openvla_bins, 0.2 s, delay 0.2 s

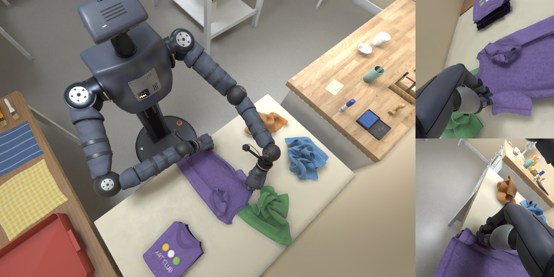R -13 29 1057, 12 28 95, 79 -61 8, 0, tips 13 44 125, 22 49 125, 3 50 126, -13 47 122, -28 50 110. L 195 210 961, -2 38 92, 47 -81 35, 0, tips 14 -40 125, 21 -51 126, 5 -50 125, -12 -47 122, -28 -49 109. Base. Camera 1839, 2 -38 -92

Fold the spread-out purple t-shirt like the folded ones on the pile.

123 131 126 133 134 126 0 128 128 128 128 128 128 128 128 128 128 128 128 128 128 128 120 133 123 128 128 128 0 128 128 128 128 128 128 128 128 128 128 128 128 128 128 128 128 128 128
